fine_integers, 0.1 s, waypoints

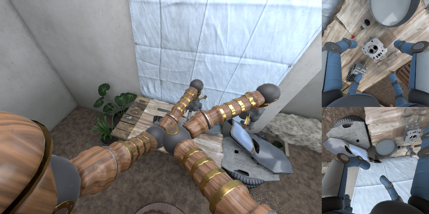R 739 -242 368, 34 0 -94, 77 57 28, 46, tips 0 -33 163, 146 0 157, 0 32 162, -146 0 157. L 808 40 196, 0 0 -100, 1 -100 0, 145, tips 0 83 179, 82 0 179, 0 -82 179, -82 0 179. Camera 114 27 994, 64 23 -73, 33 -94 0
73912,-24150,36824,13112,25034,2264,4566,0,-3299,16285,14626,2,15720,1,3228,16237,-14626,2,15720,80773,4004,19644,31382,120,-7,14481,0,8256,17877,8183,0,17916,-2,-8185,17915,-8185,3,17915

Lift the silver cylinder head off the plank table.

73928,-24139,36863,13052,25109,2207,4659,0,-3322,16298,14595,2,15667,1,3258,16254,-14595,2,15667,80814,3974,17370,31407,-1,-4,14485,0,8265,17872,8252,0,17904,-2,-8257,17902,-8257,3,17903
